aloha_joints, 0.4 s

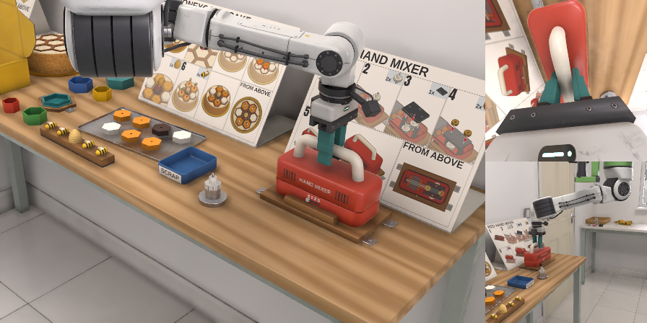R joints -48 78 101 114 106 84 21, 817 -24 123, 0 0 -100, -100 -2 0, 26. Torso joints 532. Base. Camera -162 -635 722, 67 57 -48, 66 -75 3
[-0.830, 1.360, 1.769, 1.983, 1.843, 1.474, 0.366, 0.27, 0.532, 0.000, 0.000, 0.000]

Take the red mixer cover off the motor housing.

[-0.836, 1.378, 1.720, 2.009, 1.807, 1.516, 0.359, 0.00, 0.532, 0.000, 0.000, 0.000]
